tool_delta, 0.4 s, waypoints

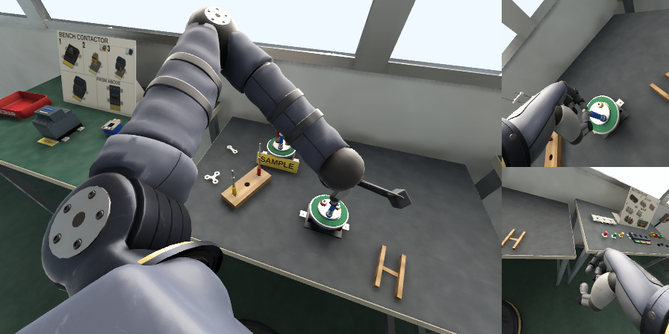R 495 364 -183, -17 97 20, 76 0 65, 11, tips 17 28 106, 18 66 108, 6 43 74, -10 40 66, -21 39 59. L 220 458 319, -1 100 0, -57 0 -82, 0, tips 18 -37 106, 19 -54 109, 6 -44 64, -9 -41 58, -21 -40 52. Base. Head 50 47. Camera 606, 0 73 68, 100 0 0

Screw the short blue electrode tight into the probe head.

R499500500500500500499t500500500i500500500m500500500r500500499l500500500 L504498500500500590501t502485491i504517488m500499498r499499499l500499499 B500500500
